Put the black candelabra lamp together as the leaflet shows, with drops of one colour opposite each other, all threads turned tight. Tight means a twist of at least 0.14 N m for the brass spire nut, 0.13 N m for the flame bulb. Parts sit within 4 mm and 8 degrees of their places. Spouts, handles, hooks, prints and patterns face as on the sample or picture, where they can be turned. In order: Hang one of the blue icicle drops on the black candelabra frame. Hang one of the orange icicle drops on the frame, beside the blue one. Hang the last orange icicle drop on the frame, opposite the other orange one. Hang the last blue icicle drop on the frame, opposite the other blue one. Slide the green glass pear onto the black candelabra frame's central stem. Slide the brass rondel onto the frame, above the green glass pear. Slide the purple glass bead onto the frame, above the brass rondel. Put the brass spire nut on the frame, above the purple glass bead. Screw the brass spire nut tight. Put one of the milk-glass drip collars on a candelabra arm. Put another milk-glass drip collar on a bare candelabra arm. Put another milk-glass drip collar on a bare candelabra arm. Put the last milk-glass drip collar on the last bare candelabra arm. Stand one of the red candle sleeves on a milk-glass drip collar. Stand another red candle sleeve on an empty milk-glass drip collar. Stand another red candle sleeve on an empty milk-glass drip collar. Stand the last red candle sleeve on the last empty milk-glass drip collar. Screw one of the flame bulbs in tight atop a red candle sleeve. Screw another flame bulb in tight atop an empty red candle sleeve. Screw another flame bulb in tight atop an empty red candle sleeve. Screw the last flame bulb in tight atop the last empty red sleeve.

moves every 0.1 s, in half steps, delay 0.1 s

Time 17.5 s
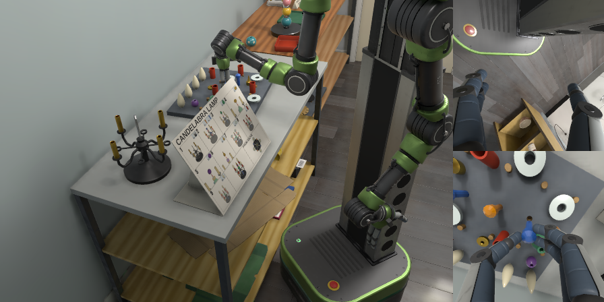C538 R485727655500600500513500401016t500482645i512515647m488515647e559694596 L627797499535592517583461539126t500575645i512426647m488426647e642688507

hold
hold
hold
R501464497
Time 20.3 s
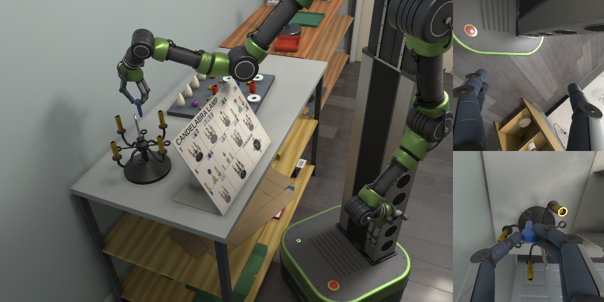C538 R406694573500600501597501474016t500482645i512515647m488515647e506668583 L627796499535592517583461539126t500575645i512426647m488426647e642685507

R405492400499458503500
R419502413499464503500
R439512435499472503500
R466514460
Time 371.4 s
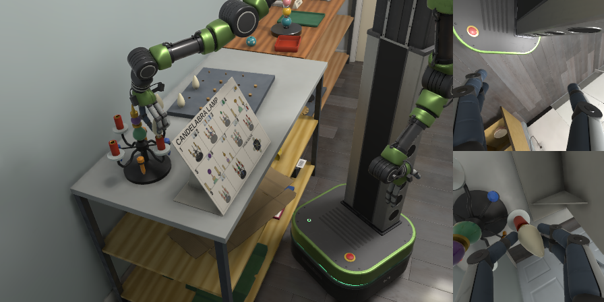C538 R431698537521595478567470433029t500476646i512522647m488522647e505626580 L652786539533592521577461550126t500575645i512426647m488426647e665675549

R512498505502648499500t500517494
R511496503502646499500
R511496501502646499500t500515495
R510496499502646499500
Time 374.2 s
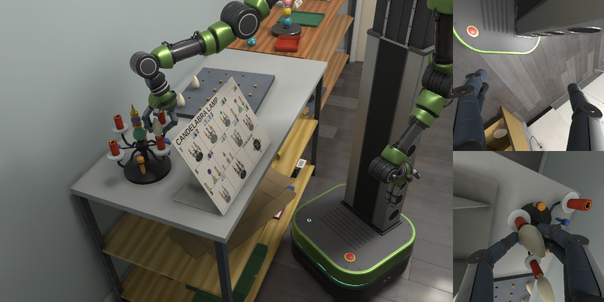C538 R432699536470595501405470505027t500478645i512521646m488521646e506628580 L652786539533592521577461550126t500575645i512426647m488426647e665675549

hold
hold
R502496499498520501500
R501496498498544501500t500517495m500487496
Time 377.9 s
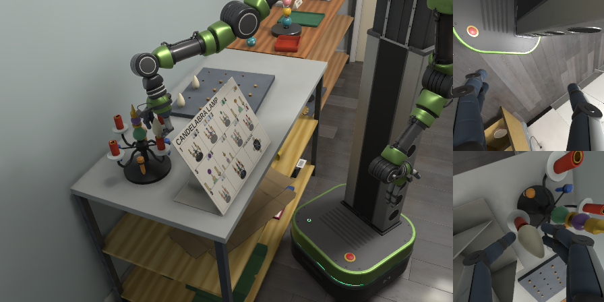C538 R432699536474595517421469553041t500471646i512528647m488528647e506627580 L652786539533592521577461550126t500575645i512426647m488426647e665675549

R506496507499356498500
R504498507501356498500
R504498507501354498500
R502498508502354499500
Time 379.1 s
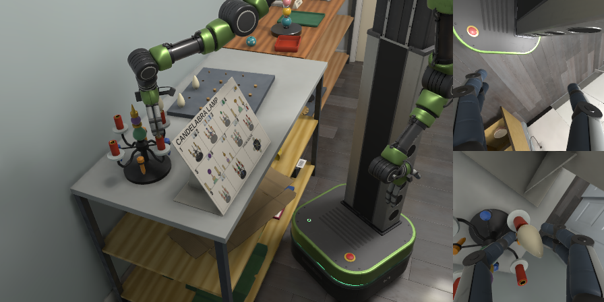C538 R431699536511595472533470411041t500471646i512528647m488528647e505625580 L652786539533592521577461550126t500575645i512426647m488426647e665675549

R498498499501354502500
R499498496501354502500
R499498496501354502500
R499498496501360502500
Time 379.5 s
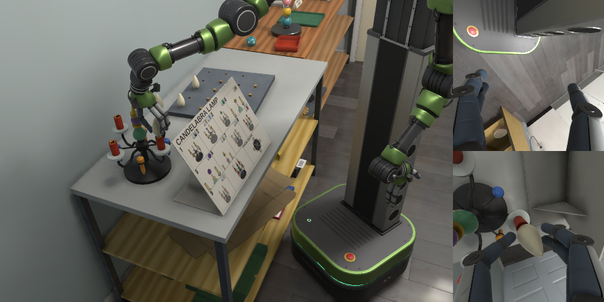C538 R431698536528595489589470465041t500471646i512528647m488528647e505625580 L652786539533592521577461550126t500575645i512426647m488426647e665675549

R499498496501380502500
R499498498499408502500
R502496499499444502500
hold
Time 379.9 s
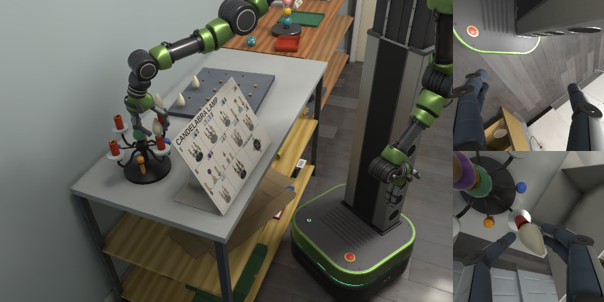C538 R431698536528596507593471522041t500471646i512528647m488528647e505624579 L652786539533592521577461550126t500575645i512426647m488426647e665675549

hold
hold
hold
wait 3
R505500503
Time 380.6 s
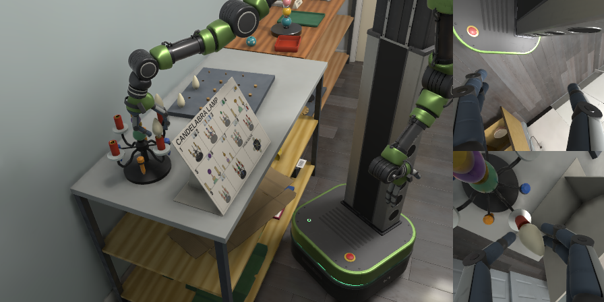C538 R431698536527596510590471533041t500471646i512528647m488528647e505626580 L652786539533592521577461550126t500575645i512426647m488426647e665675549

hold
hold
hold
R501496502499502498500t500504500i500495500m500495500
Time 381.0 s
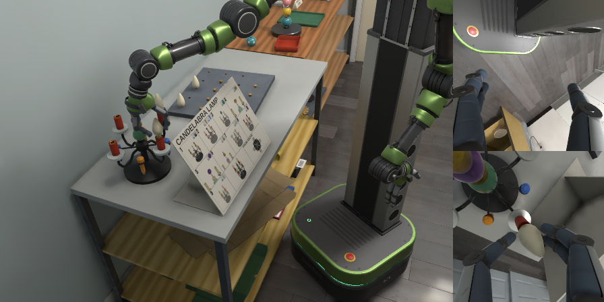C538 R431699536527596510590471533041t500471646i512528647m488528647e506626580 L652786539533592521577461550126t500575645i512426647m488426647e665675549

R501496504499508498500t500505500i500494500
R501496504499522498500t500505500m500495500
R502498506500542500500t500505500i500494500m500495500
R502498506500574500500t500505500i500494500m500495500
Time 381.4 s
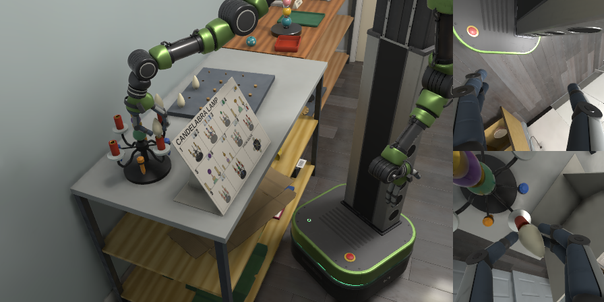C538 R431699536529596508592470527032t500475646i512524647m488524647e505625580 L652786539533592521577461550126t500575645i512426647m488426647e665675549

R502498508502602499500t500501500i500499500m500499500
R504498507502618499500t500507497i500494498m500495498
R504498507502626501500t500514495i500489496m500489497
R506498507501628502500t500519492i500485494m500485495
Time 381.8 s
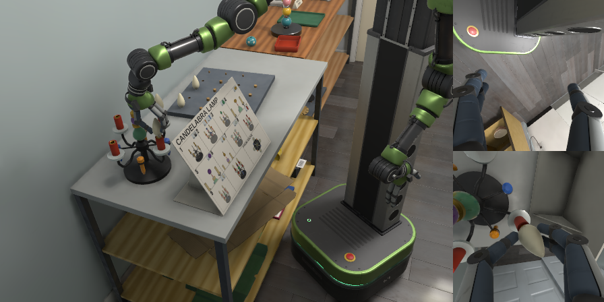C538 R431699536529595492592470474029t500476645i512522647m488522647e504623579 L652786539533592521577461550126t500575645i512426647m488426647e665675549

R506498507501626502500t500518493
R506496507501608502500t500518493i500485495
R505496505502586501500
R505496505502566499500
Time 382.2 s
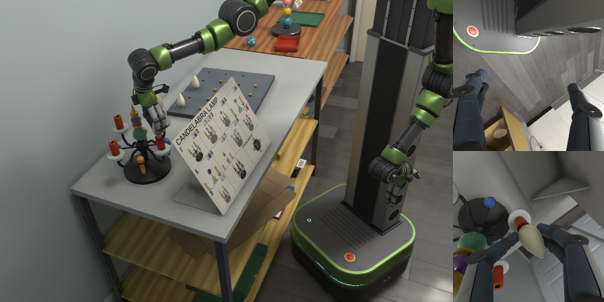C538 R431699537517596476555470422027t500478645i512521646m488521647e505625580 L652786539533592521577461550126t500575645i512426647m488426647e665675549

R505496503500558500500
R505496503500556500500
R505496503500554500500
R505496503500554500500
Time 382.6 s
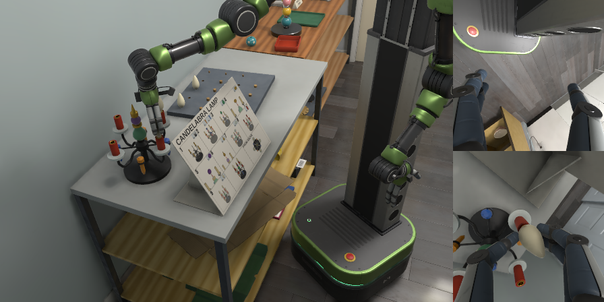C538 R431699537508596472525471408027t500478645i512521646m488521646e505625580 L652786539533592521577461550126t500575645i512426647m488426647e665675549

R507496502500554500500
R507496502500554500500
R507496502500554500500
R507496502500554500500
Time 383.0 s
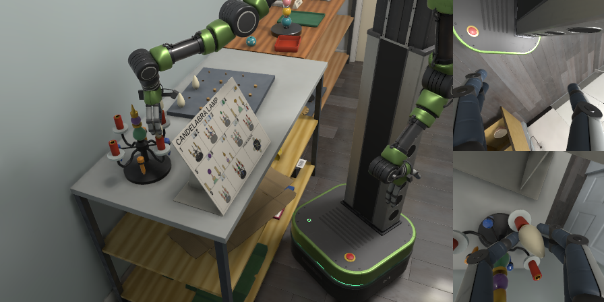C538 R432699537499596471495471404027t500478645i512521646m488521646e505626580 L652786539533592521577461550126t500575645i512426647m488426647e665675549

R507496502500552500500
R505496503500536500500
hold
hold
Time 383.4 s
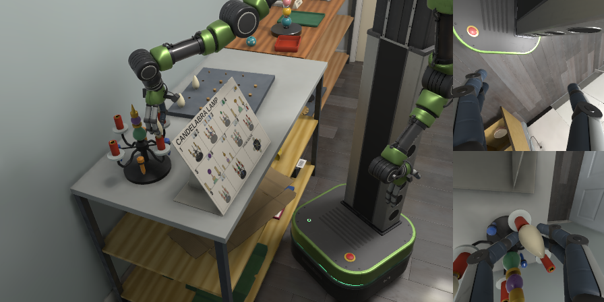C538 R432699537491596472472471409027t500478645i512521646m488521646e505626580 L652786539533592521577461550126t500575645i512426647m488426647e665675549

hold
hold
R504496501500516500500
R504496501500530500500
R504496501500540500500
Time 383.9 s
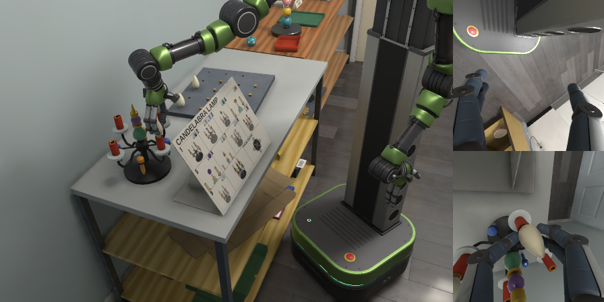C538 R432699537490596473468471410027t500478645i512521646m488521646e505626580 L652786539533592521577461550126t500575645i512426647m488426647e665675549

R504496501500542500500
R504496501500544500500
R504496501500542500500
R504496501500532500500
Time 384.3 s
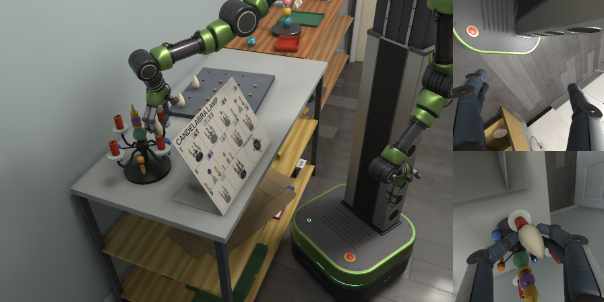C538 R432699537484596476448471420027t500478645i512521646m488521646e505626580 L652786539533592521577461550126t500575645i512426647m488426647e665675549

hold
hold
hold
hold
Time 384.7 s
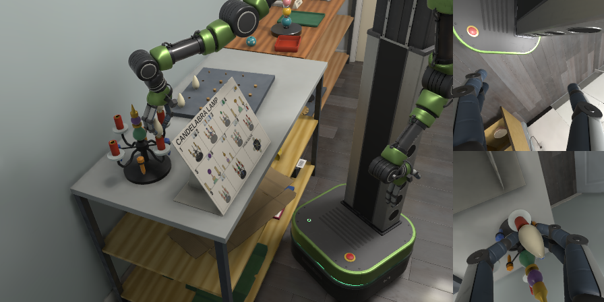C538 R432699537481596478438471427026t500478645i512521646m488521646e505626580 L652786539533592521577461550126t500575645i512426647m488426647e665675549

R504496501500522500500
R504496501500540500500
R504496501500538500500
hold
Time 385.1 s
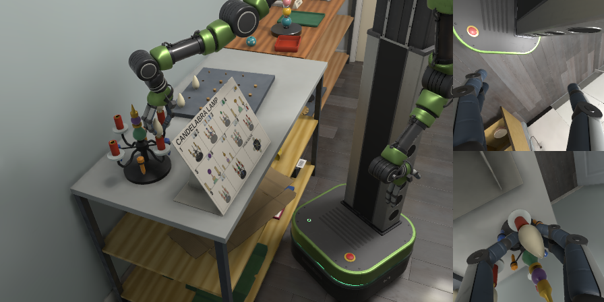C538 R432699537479596480432471433026t500478645i512520646m488521646e505626580 L652786539533592521577461550126t500575645i512426647m488426647e665675549

R503498503500494500500
hold
hold
hold
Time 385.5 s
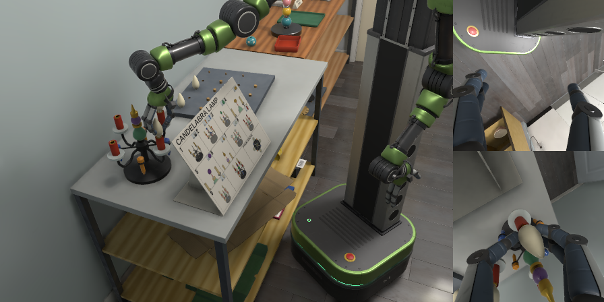C538 R432699537478596481430471435025t500478645i512520646m488521646e505626580 L652786539533592521577461550126t500575645i512426647m488426647e665675549

hold
Rt500511497i500492498m500491497
Rt500503499i500498499m500498499
Rt500499500i500501500m500501500
R502498501t500498500i500502500m500502500
Rt500497500i500503500m500503500
Rt500495500i500507500m500506500
Rt500492500i500510500m500507500
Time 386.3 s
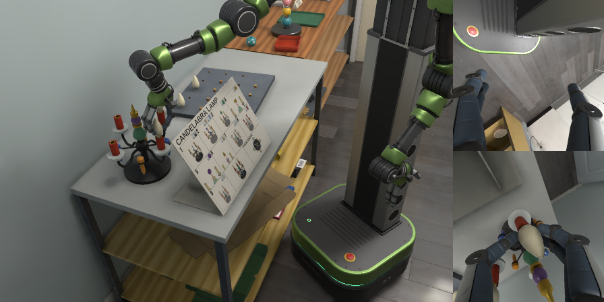C538 R432699537478596481430471435031t500475645i512522646m488523647e505625580 L652786539533592521577461550126t500575645i512426647m488426647e665675549

Rt500495500i500507500
hold
hold
hold
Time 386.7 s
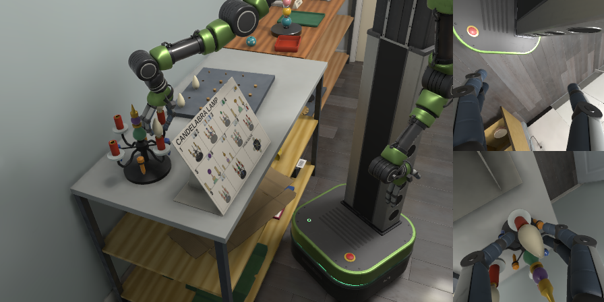C538 R432699537478596481430471435045t500469645i512531646m488530647e505625580 L652786539533592521577461550126t500575645i512426647m488426647e665675549

R505498503500498500500
R503494503500490500500
R503484503500472500500
R501474504498448501500
R501466504498416501500
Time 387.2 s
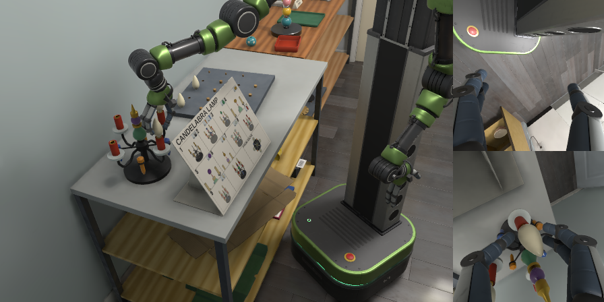C538 R432698537480596479436471429045t500469645i512531646m488530647e505626580 L652786539533592521577461550126t500575645i512426647m488426647e665675549

R499464504498392501500
R497462505500376500500
R497464505501372502500
R497464503501370502500
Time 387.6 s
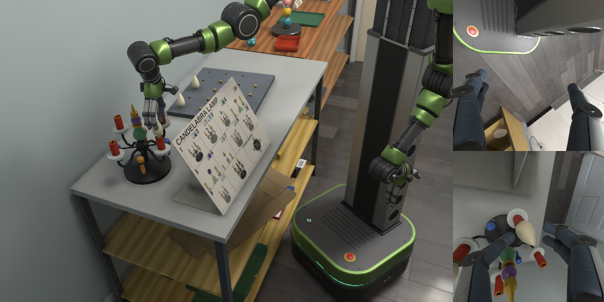C538 R432693537493595471479470407045t500469645i512531646m488530647e506629581 L652786539533592521577461550126t500575645i512426647m488426647e665675549

R499464502502370501500
R498462501502368499500
R498462501502374499500
R498462501501396502500
